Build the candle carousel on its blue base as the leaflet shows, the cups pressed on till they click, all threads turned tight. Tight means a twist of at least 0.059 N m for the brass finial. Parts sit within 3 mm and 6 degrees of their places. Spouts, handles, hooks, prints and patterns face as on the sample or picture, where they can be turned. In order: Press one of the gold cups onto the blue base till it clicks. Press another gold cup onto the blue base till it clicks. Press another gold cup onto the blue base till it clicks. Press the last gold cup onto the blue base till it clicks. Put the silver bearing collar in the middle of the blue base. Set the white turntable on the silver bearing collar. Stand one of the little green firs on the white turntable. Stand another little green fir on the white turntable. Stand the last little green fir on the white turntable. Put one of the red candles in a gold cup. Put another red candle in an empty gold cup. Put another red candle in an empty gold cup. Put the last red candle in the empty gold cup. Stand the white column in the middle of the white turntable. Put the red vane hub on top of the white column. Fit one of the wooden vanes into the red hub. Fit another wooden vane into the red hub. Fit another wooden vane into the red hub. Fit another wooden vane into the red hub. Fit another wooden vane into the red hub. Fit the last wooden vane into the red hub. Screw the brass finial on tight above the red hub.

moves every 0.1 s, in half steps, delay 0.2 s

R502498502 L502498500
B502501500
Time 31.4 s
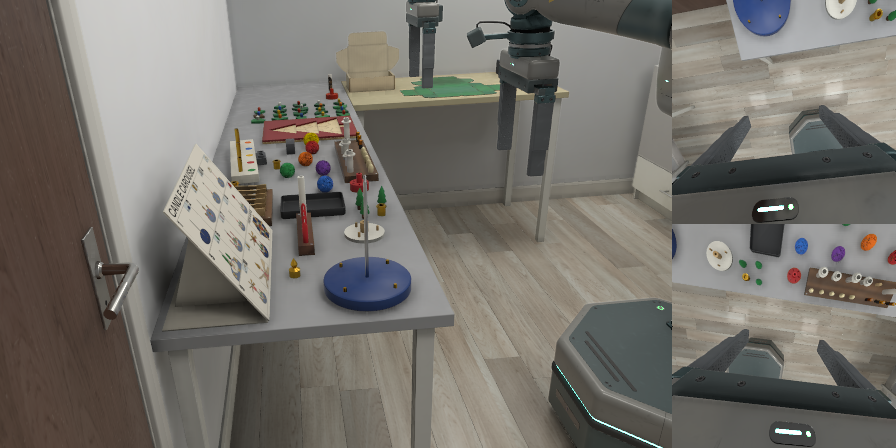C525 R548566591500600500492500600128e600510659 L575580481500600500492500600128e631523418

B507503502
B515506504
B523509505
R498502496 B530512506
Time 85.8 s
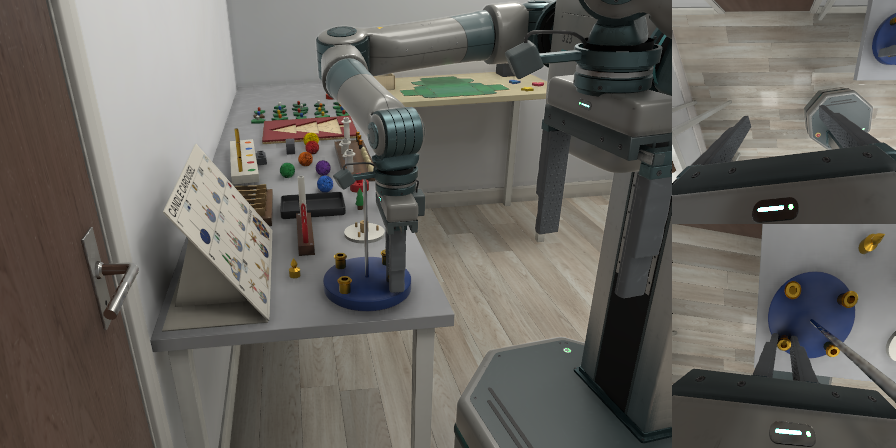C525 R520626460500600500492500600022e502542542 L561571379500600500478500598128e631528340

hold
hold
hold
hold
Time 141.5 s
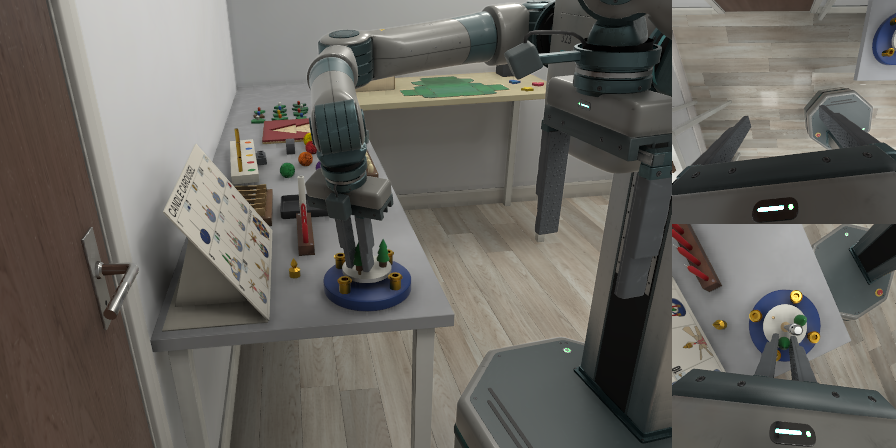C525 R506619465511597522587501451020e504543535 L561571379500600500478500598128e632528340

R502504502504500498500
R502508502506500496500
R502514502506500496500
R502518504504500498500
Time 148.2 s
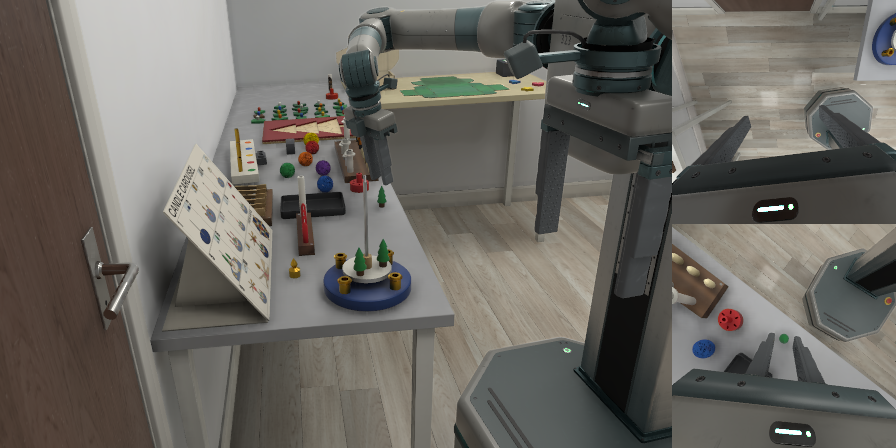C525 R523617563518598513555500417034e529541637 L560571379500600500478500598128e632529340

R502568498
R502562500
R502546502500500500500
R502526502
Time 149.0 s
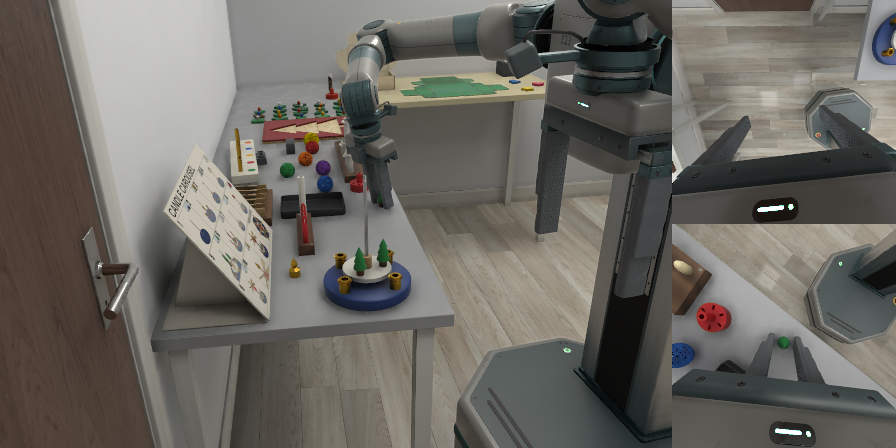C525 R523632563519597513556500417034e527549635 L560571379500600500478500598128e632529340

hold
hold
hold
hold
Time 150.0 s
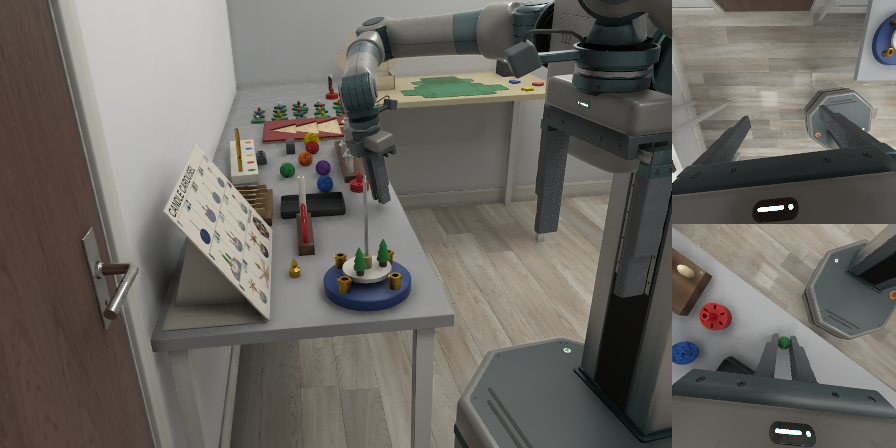C525 R522627560519598511552500414020e526546634 L560571379500600500478500598128e632528340

R484436411498546504500
R483446407498546504500
R483462401498546502500e454484428
R481476395498546502500e454486420
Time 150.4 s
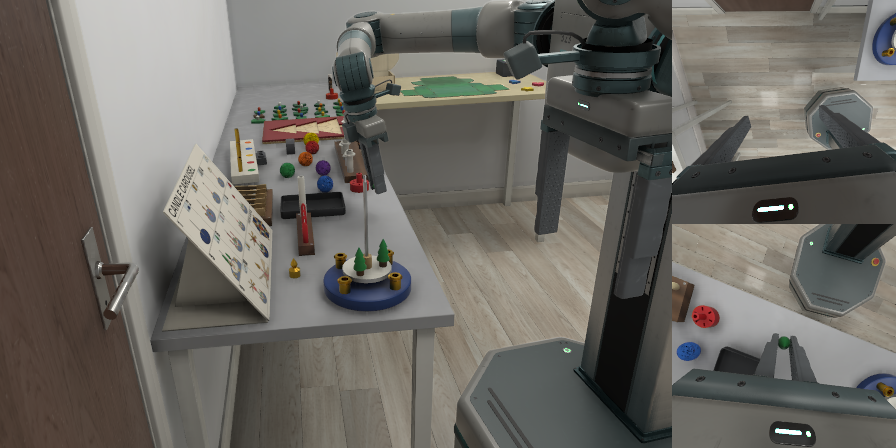C525 R519615546519598506528501404020e519542625 L560571379500600500478500598128e632528340

R481490391498546500500
R478496387498546500500
R478498387496548500500
R478500387496548500500
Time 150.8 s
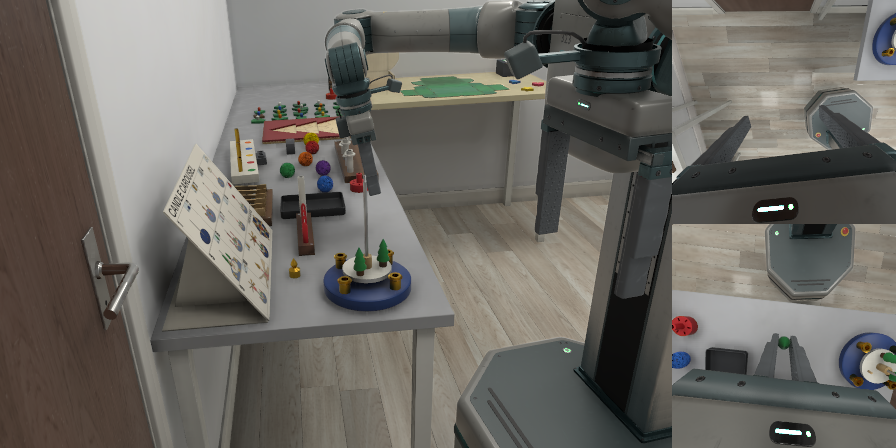C525 R516610528519598501501501400020e511539612 L560571379500600500478500598128e632528340

R478500387496546500500
R478502387498546500500
R478504387498546498500
R480506389498546498500
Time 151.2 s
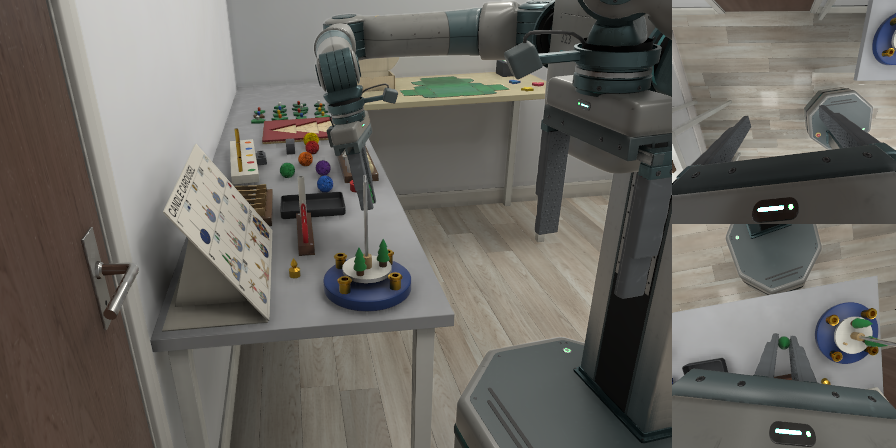C525 R512611508519598495473500404020e505541597 L560571379500600500478500598128e632528340

R481508393496546496500
R481508399496542496500
R484510421496534498500
R489510442498526498500
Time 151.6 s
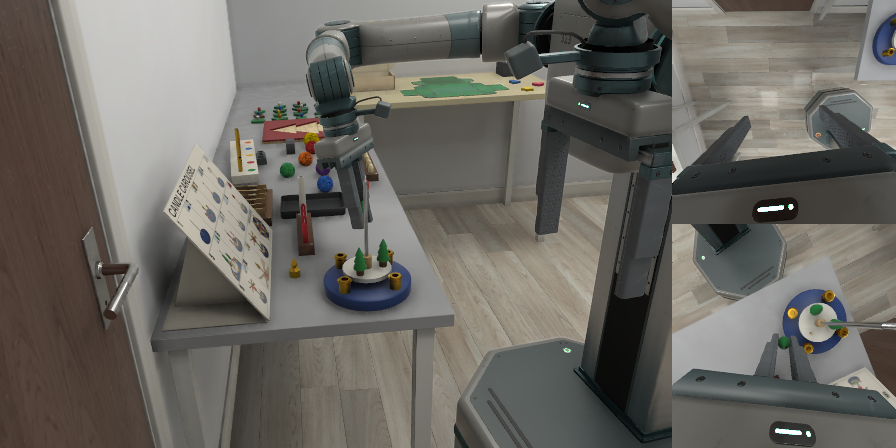C525 R508612489518598489448500415020e501543581 L560571379500600500478500598128e632528340

R495512470e499506476
R499512486e499502486
R500510496
R502506500
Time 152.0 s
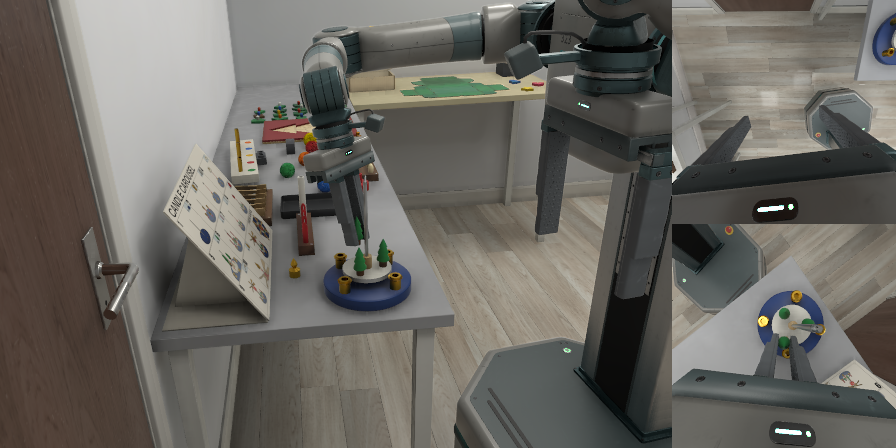C525 R505614477518597485434500425020e500545572 L560571379500600500478500598128e632528340

R500504500
hold
hold
hold
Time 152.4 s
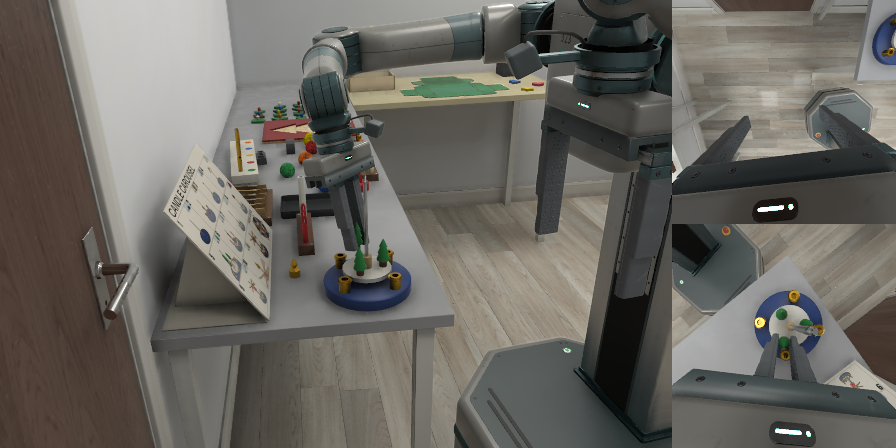C525 R505615476517597485434500425020e500545572 L560571379500600500478500598128e632528340

hold
hold
R502498504
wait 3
R502502500
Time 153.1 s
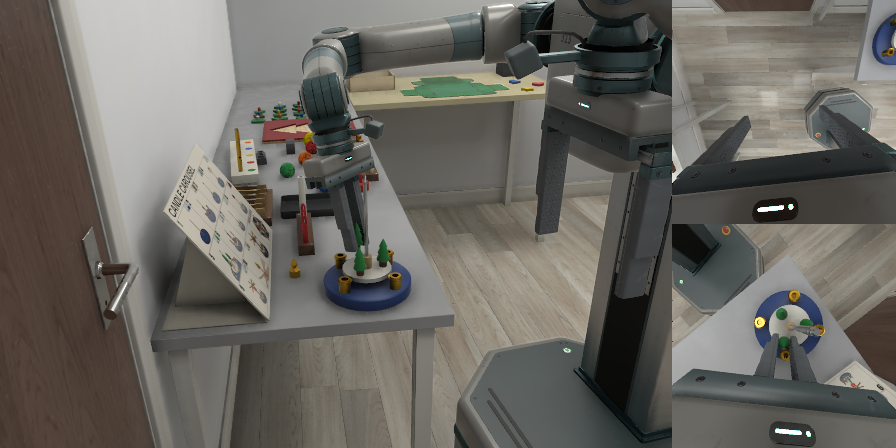C525 R505616477517597485434500425020e500545572 L561571379500600500478500598128e632528340

R504506498502500498500
R504510498
R502512500
R500512502
R500512502
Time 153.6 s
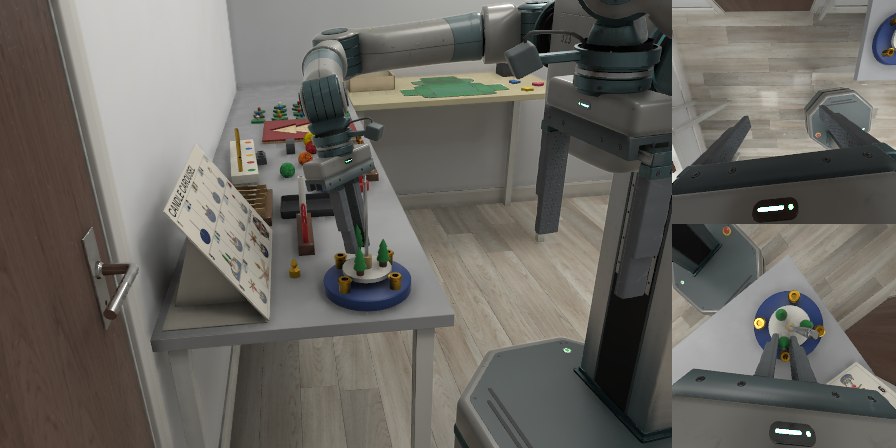C525 R505617476518597485434501425020e500545571 L561571379500600500478500598128e632528340

hold
R502504502
hold
hold
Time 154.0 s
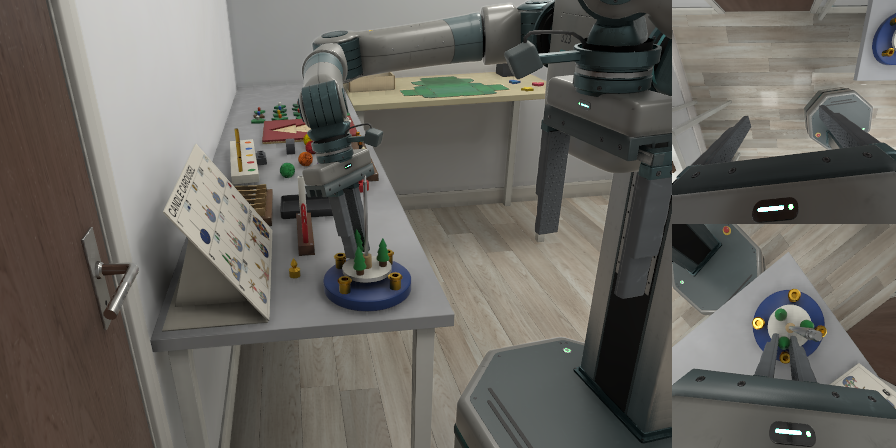C525 R505619476519597486434502425020e500547570 L561571379500600500478500598128e632528340

R500504502496500498500
R500508502494500496500
R500514502494500496500
R502520502
R504524502
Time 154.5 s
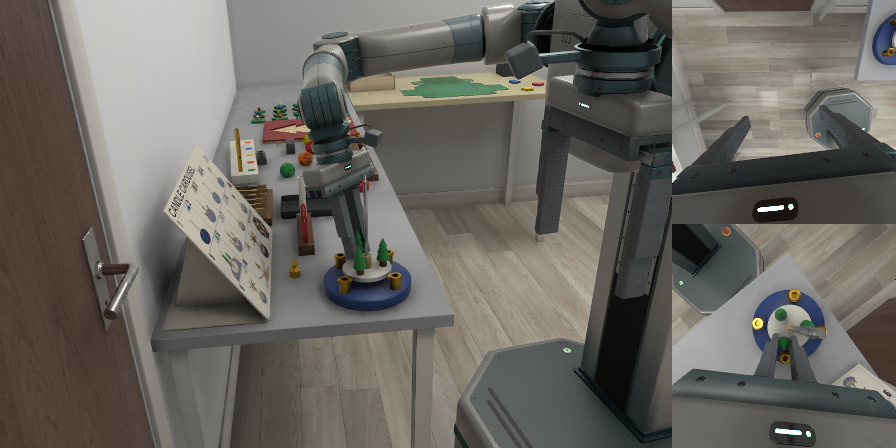C525 R505619476519597484434501425020e501548571 L561571379500600500478500598128e632528340

R504524502
R504520502
hold
hold
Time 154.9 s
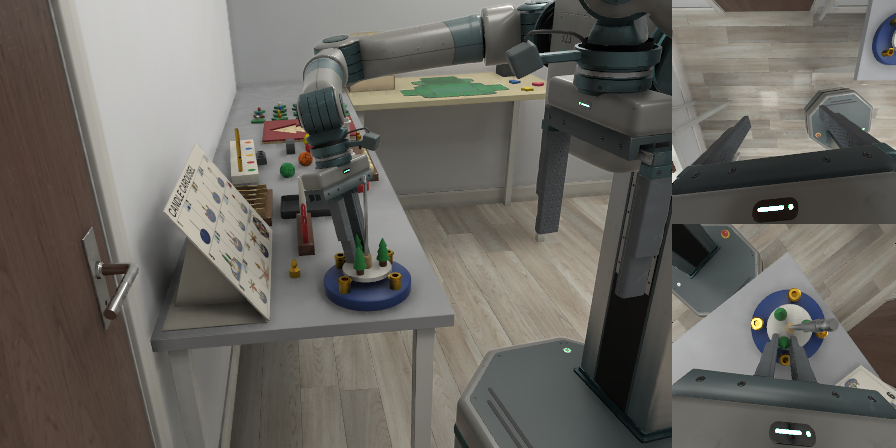C525 R505621476520596482434500425020e501549572 L561571379500600500478500598128e632528340

R502508502504500502508
R502498504506500504510
R500494504506500506500
R500492504504500504500
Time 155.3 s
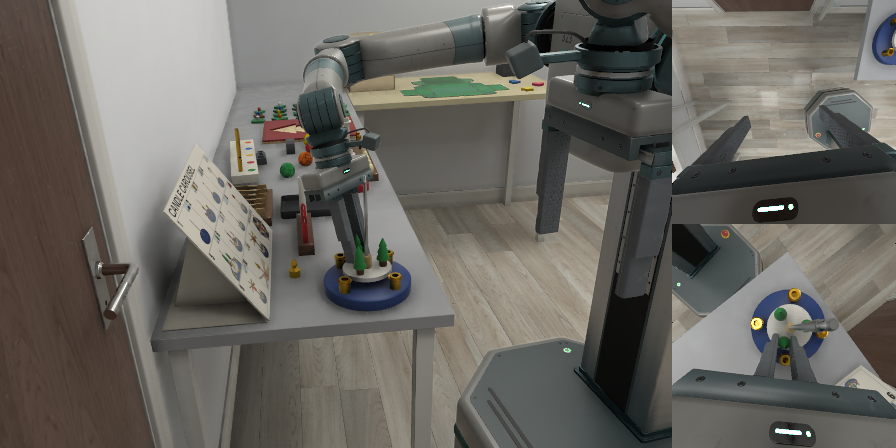C525 R505621476520596483434500425021e501550572 L561571379500600500478500598128e632528340

hold
hold
R502498502500500500497
R502498500500500500496
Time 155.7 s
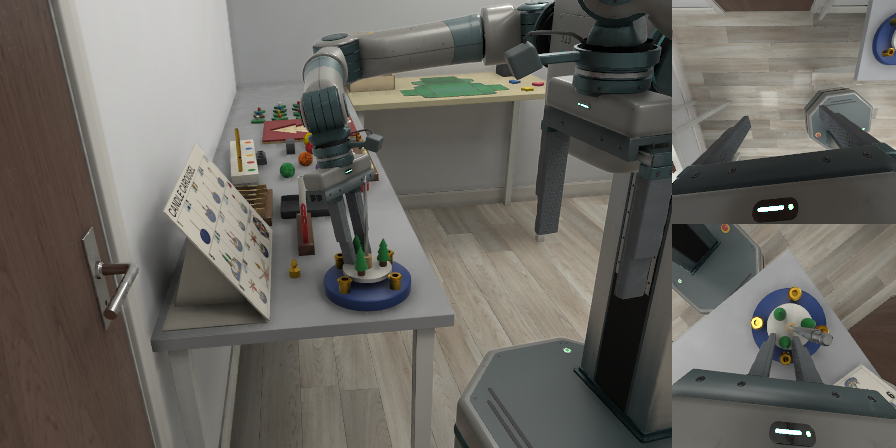C525 R505621476518597486434501425030e501548570 L560571379500600500478500598128e632528340

hold
hold
hold
hold
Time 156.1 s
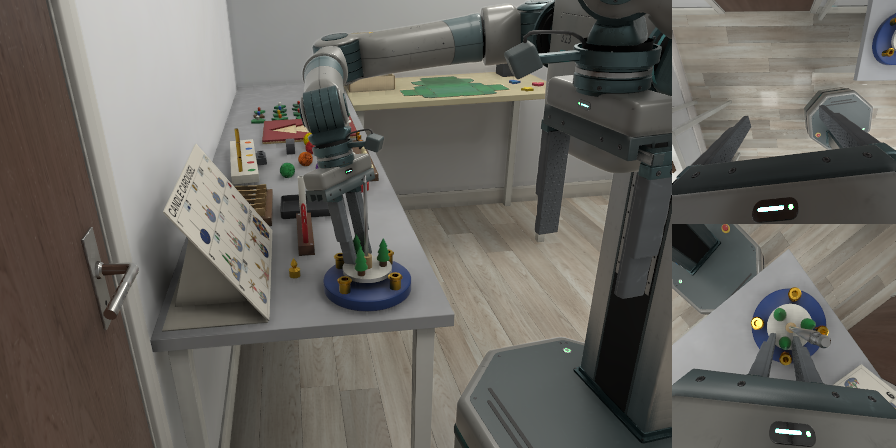C525 R505621476518597486434501425030e501548570 L560571379500600500478500598128e632528340

R500498502500500500497
hold
hold
hold
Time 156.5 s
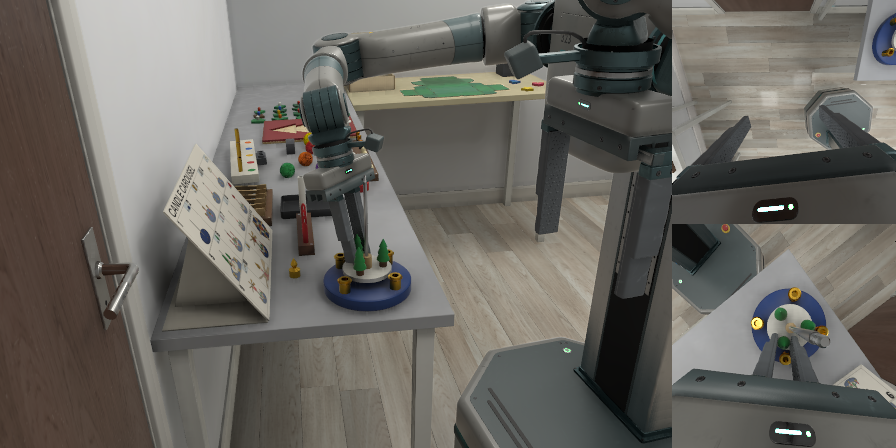C525 R505621476518597486434501425023e501548570 L561571379500600500478500598128e632528340

R502498502500502500500
R504498504498506500500
hold
R502498504500506500500
hold
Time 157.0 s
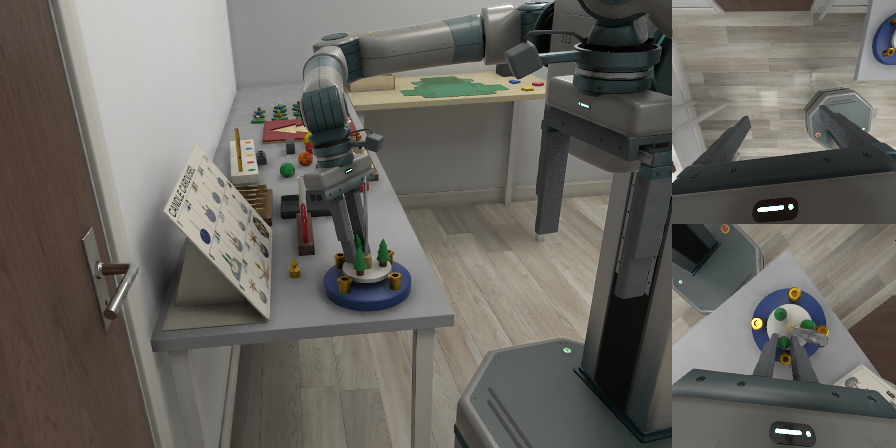C525 R505621476518597486433502426023e501548570 L560571379500600500478500598128e632528340

hold
hold
R498480504
R494460508
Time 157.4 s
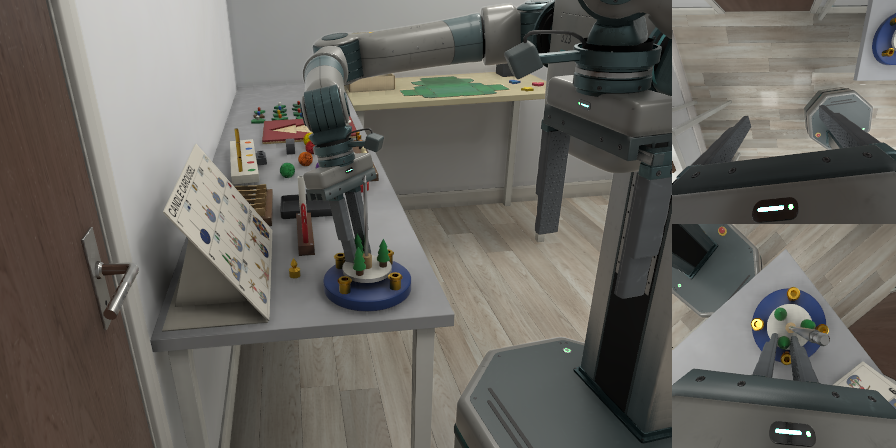C525 R505621476518597485431502428023e501548571 L560571379500600500478500598128e632528340

R491438510
R487432517
R472448537502498506500
R453470562506498510500
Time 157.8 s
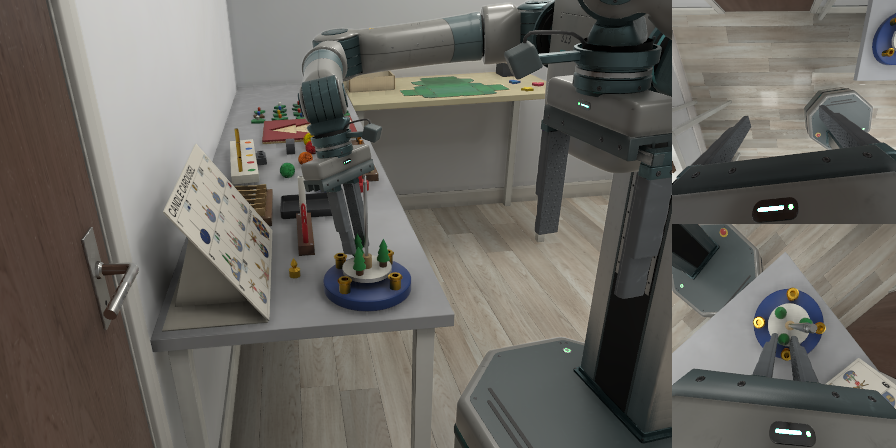C525 R504615477518597485431502428023e500545572 L560571379500600500478500598128e632528340

R436488587511496515500
R425492600513494517500
R423494604515494519500
R425498602515494517500
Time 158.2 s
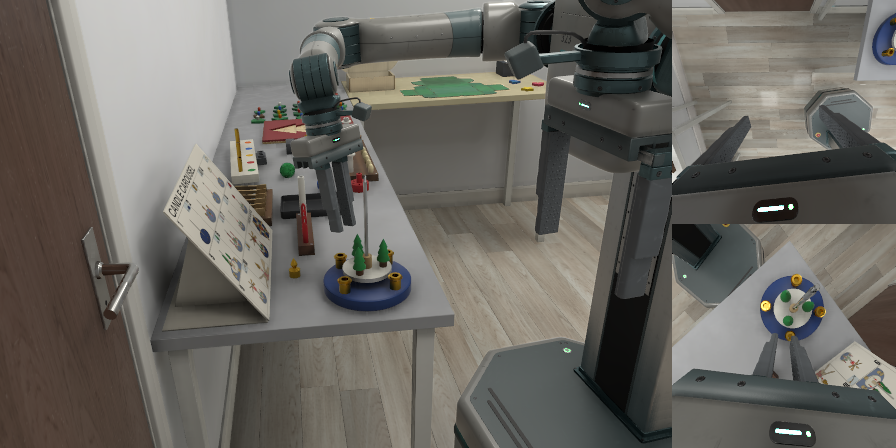C525 R497609486513598488432500427023e501540578 L561571379500600500478500598128e632528340

R434506587513496515500
R447516571511496513500
R468522546
R483524525
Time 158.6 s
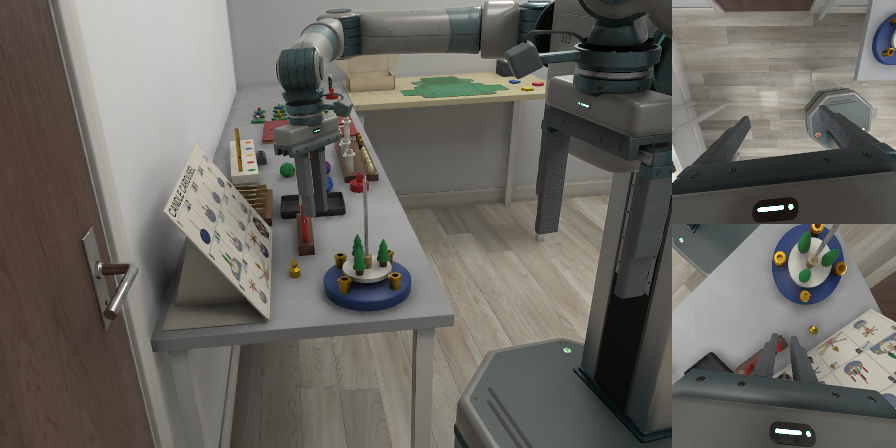C525 R485609503503600497434500425023e502536588 L561571379500600500478500598128e632528340

R495516510502500502500
R498508504
hold
hold
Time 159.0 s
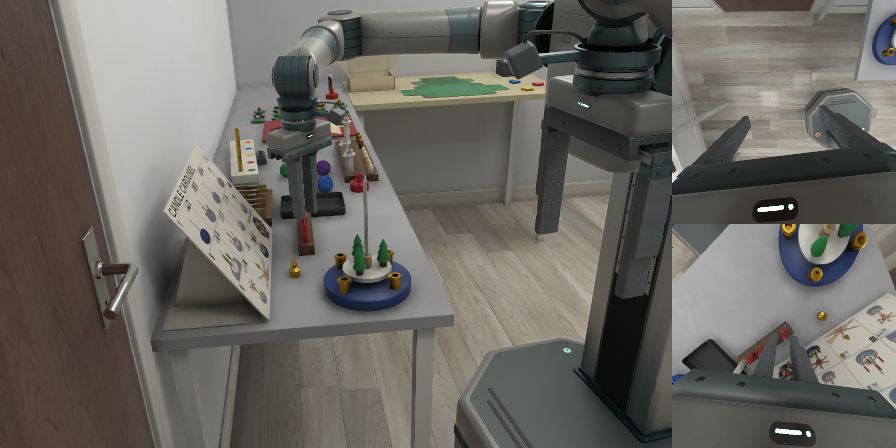C525 R480613508500600500435500424023e503538590 L560571379500600500478500598128e632528340

R502498502
hold
R502506502
R500520502
R500536502e500518496
R500544502e500522494
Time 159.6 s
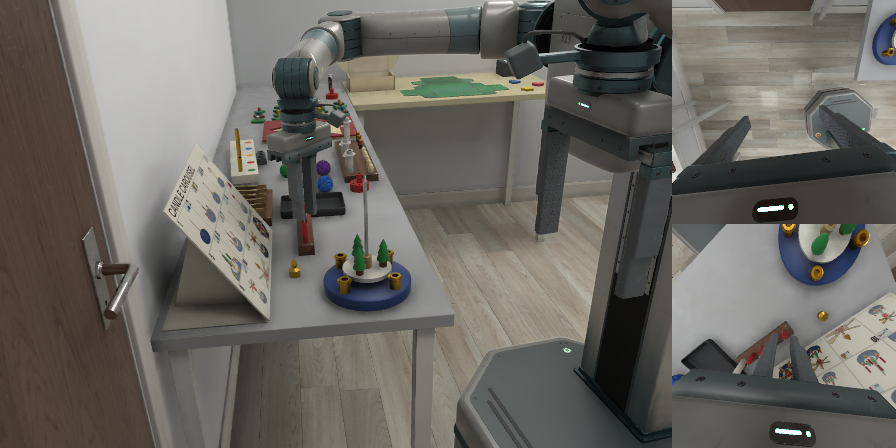C525 R480614508500600500435500424023e503538590 L561571379500600500478500598128e632528340

R500544502e500522494
R500538502e500520496
R500524500
hold
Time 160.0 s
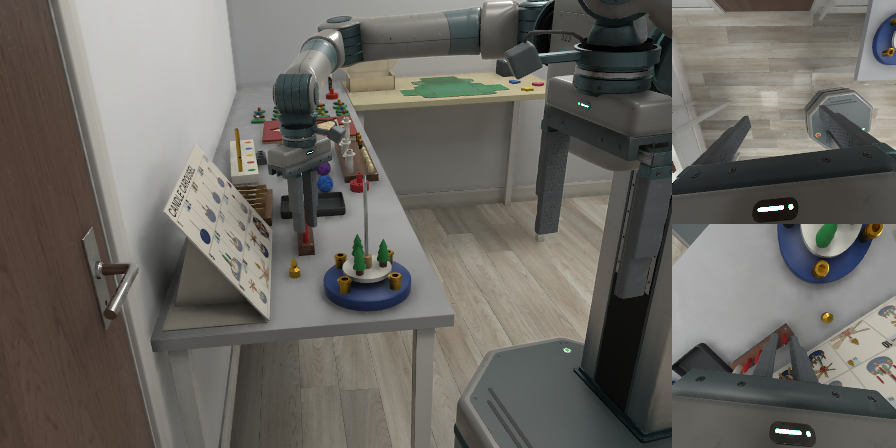C525 R480621508500600500435500424023e503541590 L560571379500600500478500598128e632528340

hold
R502500502
R502500502500500500492
hold
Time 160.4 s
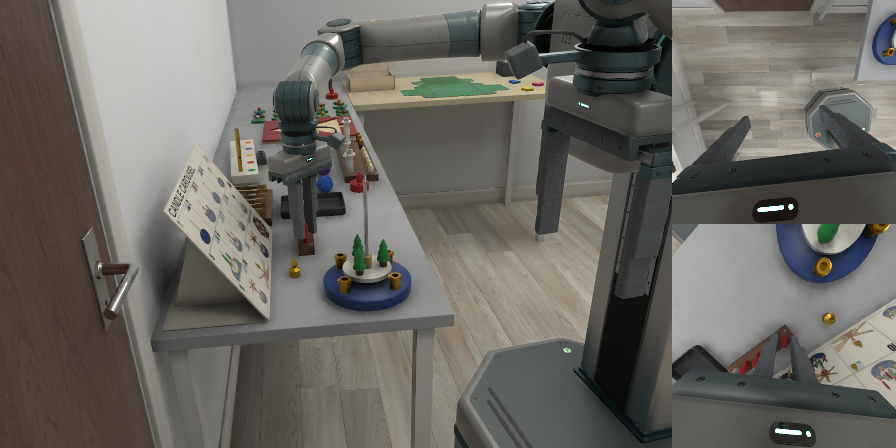C525 R480623508500600500435500424023e503543589 L561571379500600500478500598128e632528340

R502498502500500500493
hold
R502498502500500500496
hold
